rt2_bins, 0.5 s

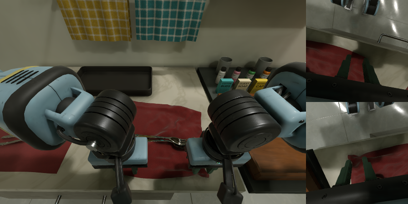R 348 -129 837, 0 0 -100, -4 100 0, 27. L 347 68 836, 0 0 -100, -3 100 0, 29. Base. Head 0 45. Camera 228 0 1202, 71 0 -71, 0 -100 0

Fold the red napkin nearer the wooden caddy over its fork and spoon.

0 127 131 126 128 128 121 192 127 125 125 128 128 124 187 128 128 128 128 128
